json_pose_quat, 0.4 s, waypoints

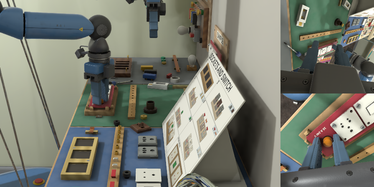R 367 -119 41, 0 -1 -100, 51 86 -1, 26. L 540 160 199, 1 -71 -70, -1 -71 71, 36. Base. Camera 487 -1382 510, 0 94 -34, 100 0 1
{"right": {"position": [0.367, -0.119, 0.041], "rotation": [0.001, -0.265, -0.964, 0.003], "gripper": 0.026}, "left": {"position": [0.540, 0.160, 0.199], "rotation": [0.384, 0.923, -0.002, 0.006], "gripper": 0.036}, "base": [0.000, 0.000, 0.000]}

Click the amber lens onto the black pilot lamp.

{"right": {"position": [0.367, -0.117, 0.055], "rotation": [0.001, -0.265, -0.964, 0.001]}, "left": {"rotation": [0.385, 0.923, -0.002, 0.005]}}
